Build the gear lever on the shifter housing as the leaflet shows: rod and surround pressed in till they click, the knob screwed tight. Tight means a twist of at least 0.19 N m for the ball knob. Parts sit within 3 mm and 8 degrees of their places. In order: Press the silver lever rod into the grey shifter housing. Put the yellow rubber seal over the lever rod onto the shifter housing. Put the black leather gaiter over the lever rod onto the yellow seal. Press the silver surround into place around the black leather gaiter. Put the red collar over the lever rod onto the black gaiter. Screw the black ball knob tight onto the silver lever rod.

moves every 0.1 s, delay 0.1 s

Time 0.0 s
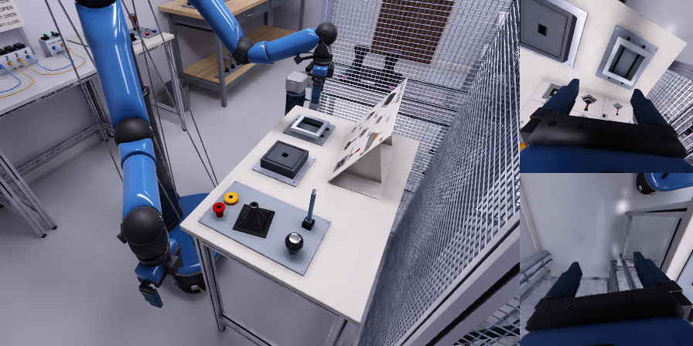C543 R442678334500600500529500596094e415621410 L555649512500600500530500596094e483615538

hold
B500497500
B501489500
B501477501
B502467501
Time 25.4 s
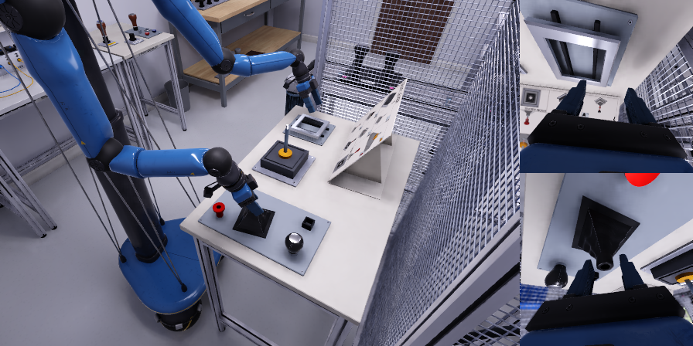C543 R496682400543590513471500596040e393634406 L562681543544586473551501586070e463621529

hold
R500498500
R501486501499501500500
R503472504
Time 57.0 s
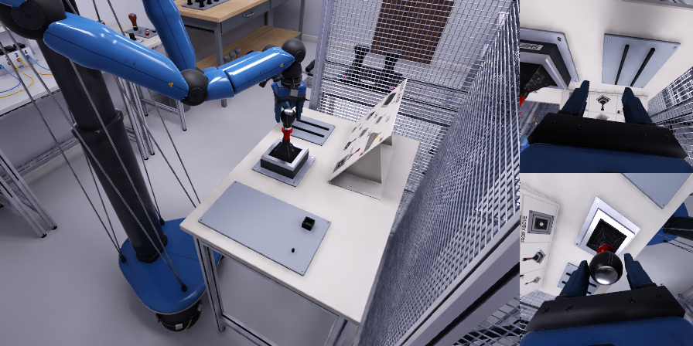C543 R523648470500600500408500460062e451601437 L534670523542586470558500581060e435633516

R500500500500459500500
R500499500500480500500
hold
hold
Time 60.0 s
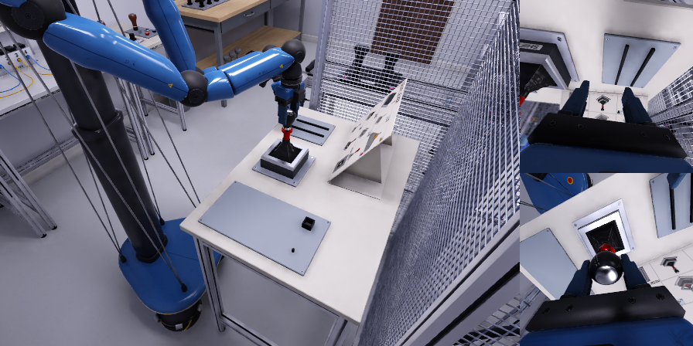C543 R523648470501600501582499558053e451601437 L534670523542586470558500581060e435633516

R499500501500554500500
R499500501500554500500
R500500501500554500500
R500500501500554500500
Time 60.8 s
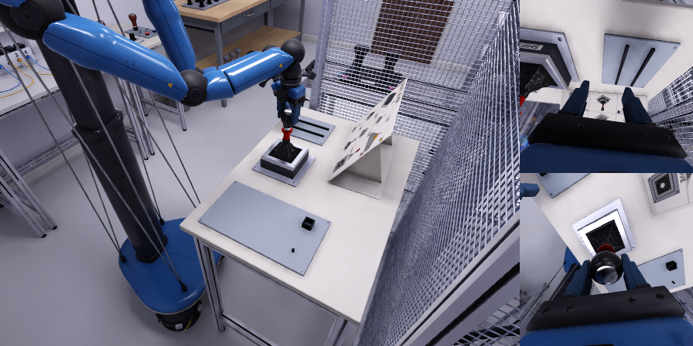C543 R523648470501600500566499425053e451601437 L534670523542586470558500581060e435633516

hold
R500500500500500500514
R500500500500500500510
hold
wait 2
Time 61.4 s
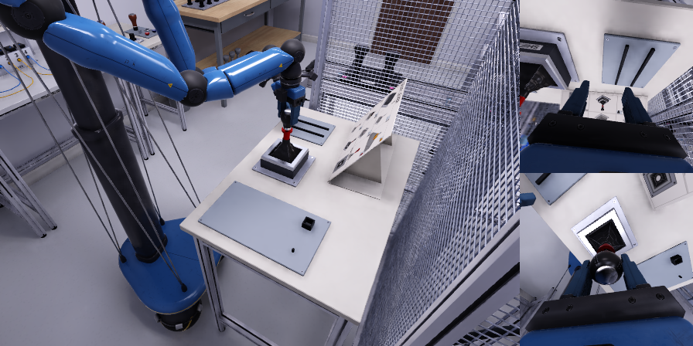C543 R523648470501600500562499422063e451601437 L534670523542586470558500581060e435633516

hold
R500499500500496500500
R500499500500477500500
R500499500500457500500
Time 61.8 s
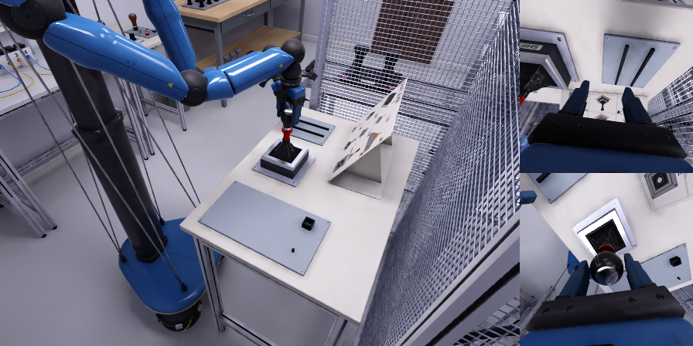C543 R523648470501600500573499432063e451601437 L534670523542586470558500581060e435633516

R500500500500448500500
R500500500500446500500
R500500500500446501500
R500500500500446501500
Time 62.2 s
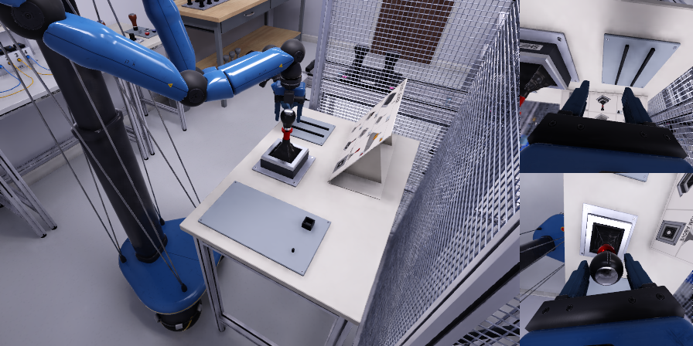C543 R523649470500600500600500506063e451601437 L534670523542586470558500581060e435633516

R499499500500446500500
R499499500501446500500
R500500500500446500500
R500500500500446500500
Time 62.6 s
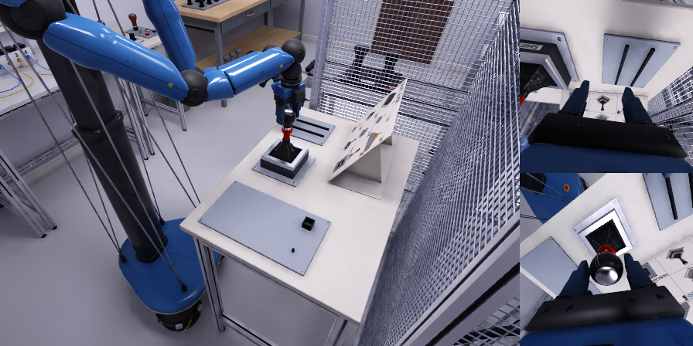C543 R523648470500600500564500577063e451601437 L534670523542586470558500581060e435633516

R499500500500446500500
R500499500500446500500
R500500500500446500500
R500500500500446500500
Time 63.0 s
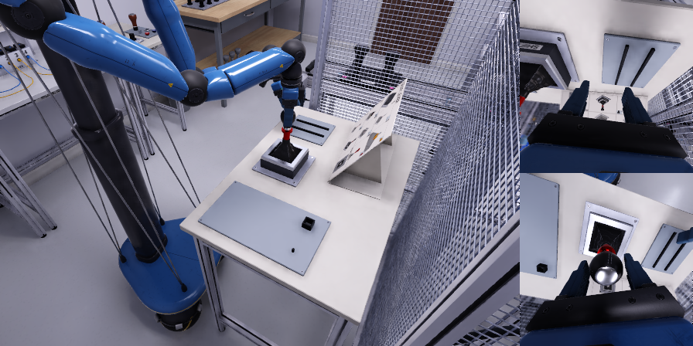C543 R523648470500600500487500599063e451601437 L534670523542586470558500581060e435633516

R499500500500446500500
R500499500500446500500
R500499500500446500500
R500499500500446500500
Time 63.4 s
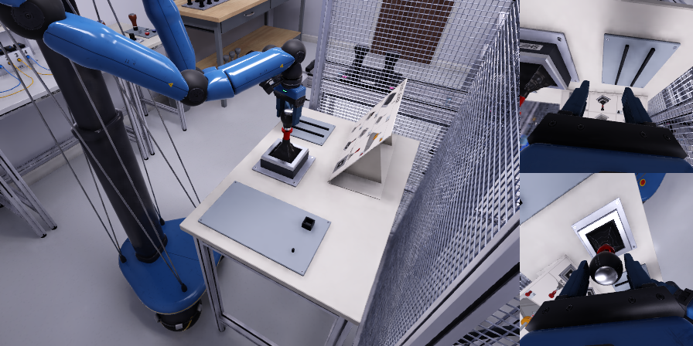C543 R523648470500600500418500557063e451601437 L534670523542586470558500581060e435633516

R499500500500446500500
R499500500500446500500
R500500500500447500500
R500499500500446500500
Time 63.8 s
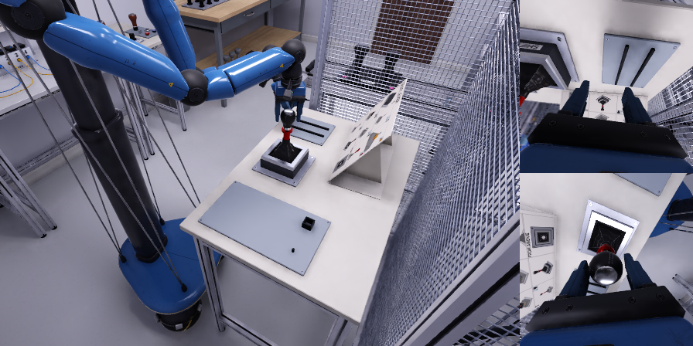C543 R523648470499600500402499479063e451601437 L534670523542586470558500581060e435633516

R500499500500446500500
R500500500500450500500
R500500500500469500500
hold
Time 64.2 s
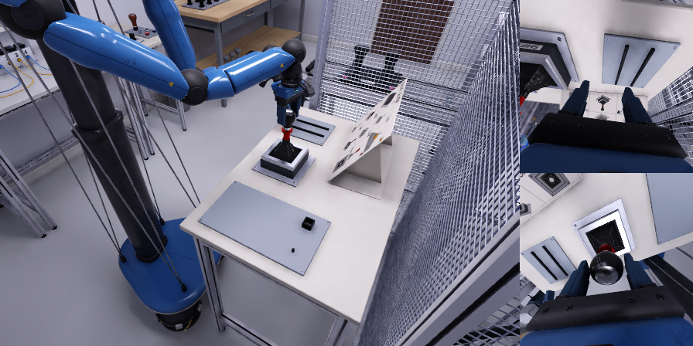C543 R523648471499600499437499423063e452600437 L534670523542586470558500581060e435633516

hold
R500500499500500500500
hold
hold
R499499500500500500480
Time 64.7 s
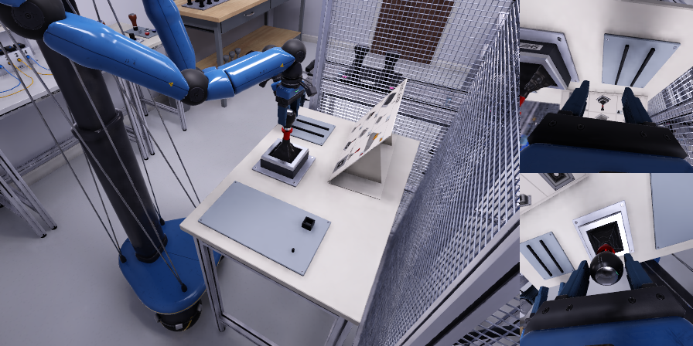C543 R523648470499600499438499422063e452600437 L534670523542586470558500581060e435633516

hold
hold
R500500500
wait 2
R500500500500504499500
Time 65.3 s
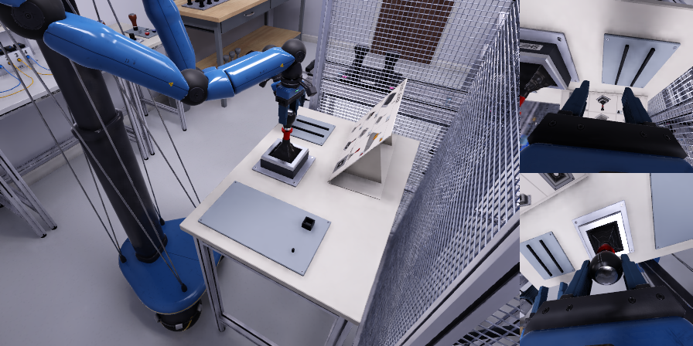C543 R523648470499600499438499422052e452601437 L534670523542586470558500581060e435633516

R500500500500523499500
R500500500500543500500
R500500500500552500500
R500500500500554500500
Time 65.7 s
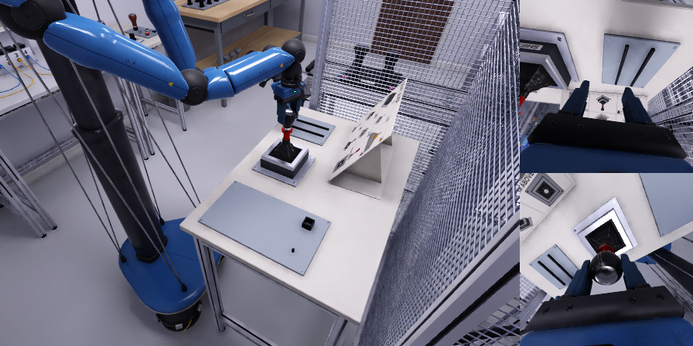C543 R523648470499600499410499456052e452601437 L534670523542586470558500581060e435633516

R500500500500554500500
R500500500500554499500
R500500500500554499500
R500500500500554500500
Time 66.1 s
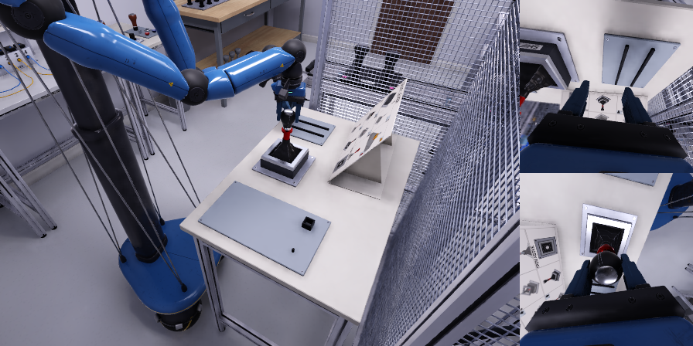C543 R523648470499600500407499536052e452601437 L534670523542586470558500581060e435633516

R500500500500554500500
R499500500500554499500
R499500500500554499500
R500500500500553500500
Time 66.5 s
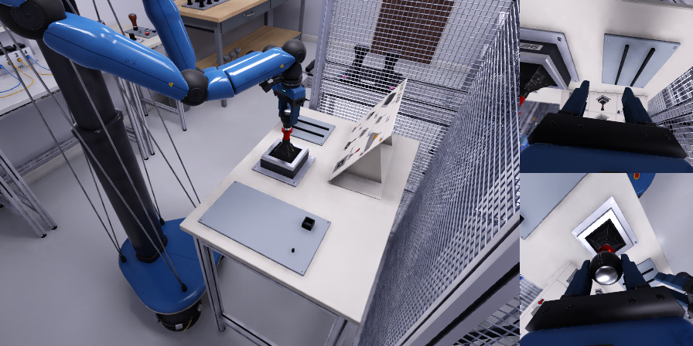C543 R523649470500600501463499593052e451601437 L534670523542586470558500581060e435633516

R500500500499554500500
R499500500499554500500
R499500500500554500500
R500500500500554500500
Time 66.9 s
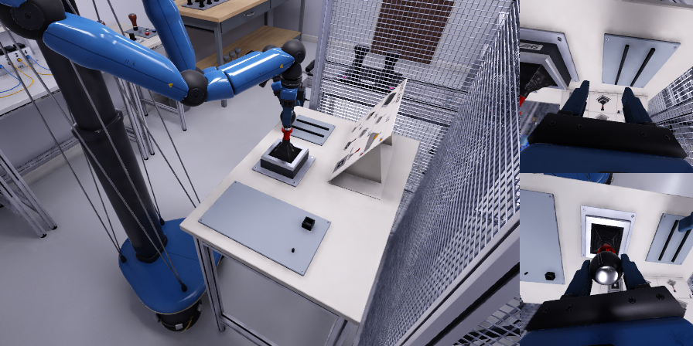C543 R523649470500600501542499591052e451601437 L534670523542586470558500581060e435633516

R500500500499554500500
R499500500500554500500
R499500500500554500500
R500500500500554501500
